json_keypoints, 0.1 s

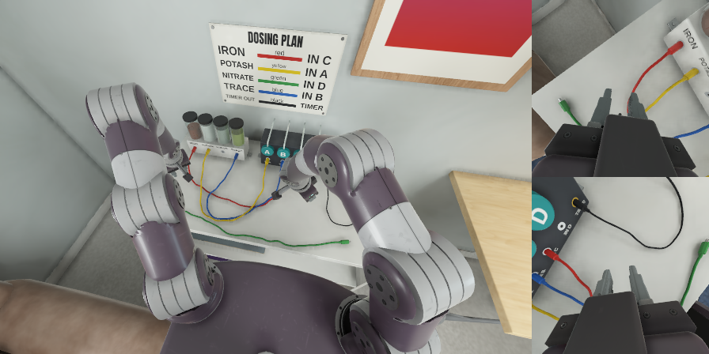R 450 -53 83, 29 -31 -90, -73 -68 -1, 32. L 456 455 81, 26 25 -93, 70 -72 0, 32. Base. Camera 15 17 759, 57 12 -81, 20 -98 0
{"right": {"points": [414.5, -15.9, 191.8, 468.9, -34.9, 83.3, 431.0, -70.5, 83.0]}, "left": {"points": [425.1, 424.9, 192.4, 474.7, 436.4, 80.7, 438.2, 473.9, 80.6]}, "base": [0.0, 0.0, 0.000]}

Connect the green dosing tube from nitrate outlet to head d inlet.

{"right": {"points": [388.8, -50.4, 191.2, 438.5, -78.9, 82.6, 395.5, -108.2, 83.0]}, "left": {"points": [398.4, 430.9, 193.1, 444.9, 450.3, 81.1, 403.3, 482.0, 81.5]}, "base": [0.1, 0.0, 0.000]}
